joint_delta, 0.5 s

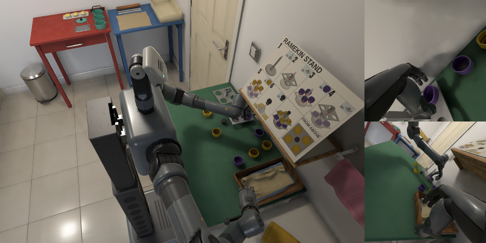R joints -25 107 -29 123 11 24 34, 377 -293 96, 21 18 -96, 39 89 25, 58, tips 17 10 124, 27 84 125, 6 84 124, -16 84 121. L joints 30 27 -39 87 1 -75 44, 657 183 77, 4 27 -96, -100 -4 -5, 60, tips 16 -9 124, 27 -85 125, 6 -86 125, -16 -85 121. Torso joints 720. Base. Camera 5 -607 1148, 18 62 -77, 95 -30 -1

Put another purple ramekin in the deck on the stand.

R500500500501500499500501t500500500i500500500m500500500r500500500 L493486460531492511463501t500500500i500500500m500500500r500500500 B500500500
